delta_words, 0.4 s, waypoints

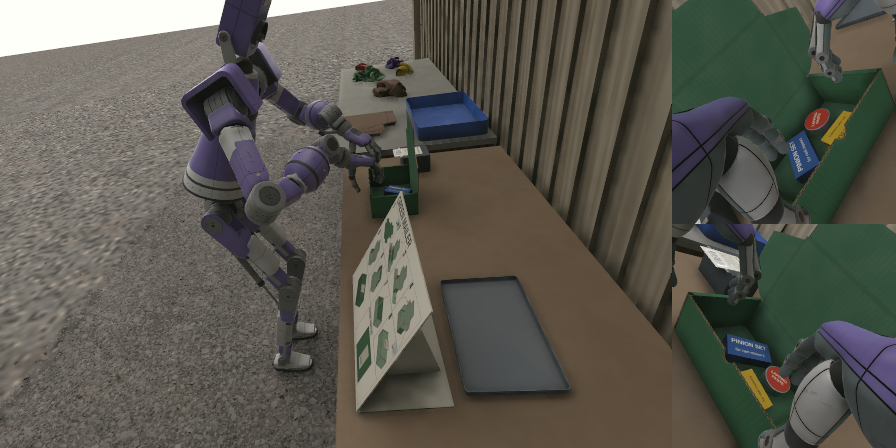R 23 630 1240, 17 98 5, 87 -18 46, 59, tips 15 10 124, 21 84 125, 4 84 125, -13 85 121. L 31 629 1409, 17 98 -7, -83 18 53, 60, tips 15 -9 124, 21 -84 125, 4 -84 125, -13 -85 122. Base. Camera 1532, -7 53 84, 99 13 0

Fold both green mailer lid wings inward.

R right 27 up 42 near 28 tipnear 4 ccw 23 tipright 3 close 1t500500500i500500500m500500500r500500500 L right 29 up 42 away 25 tipaway 4 cw 23 tipright 3 open 1t500500500i500500500m500500500r500500500 B500500500
